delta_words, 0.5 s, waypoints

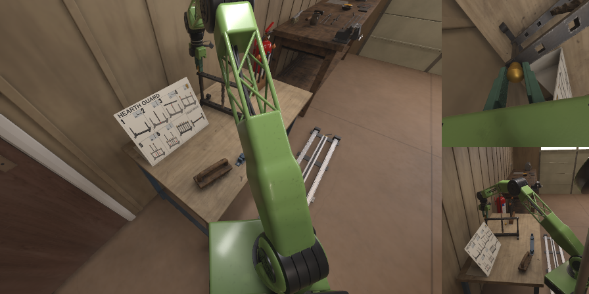R -127 505 989, 0 100 0, 56 0 -83, 28. Base. Camera 1488, 0 78 62, 100 0 0

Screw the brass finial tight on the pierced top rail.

R near 1 cw 47 close 28 B500500500
